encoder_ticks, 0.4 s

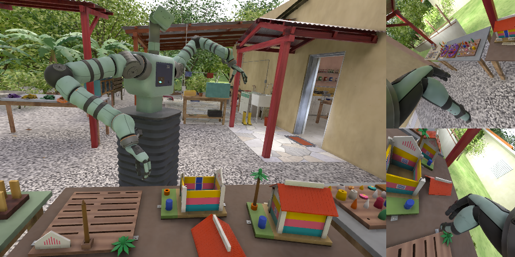R joints -35 77 -3 115 37 -39 71, 275 -492 903, 0 1 -100, 96 -28 0, 19, tips 13 24 105, 18 55 105, 4 55 106. L joints -12 135 11 114 117 -42 49, 434 353 1231, 0 0 -100, -100 0 0, 81, tips 13 10 103, 18 -89 104, 3 -90 105. Torso joints 367. Base. Camera 679 -1042 1280, -35 90 -27, 92 38 6
1649,2922,2010,3361,2471,1603,2854,19,13,24,105,18,55,105,4,55,106,1912,3581,2177,3350,3379,1568,2607,81,13,10,103,18,-89,104,3,-90,105,367,0,0,2048

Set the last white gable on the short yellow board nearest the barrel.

1467,2891,2169,3305,2474,1643,2910,19,12,24,105,18,55,105,4,54,106,1911,3581,2178,3350,3379,1568,2607,81,13,10,103,18,-89,104,3,-90,105,367,0,0,2048
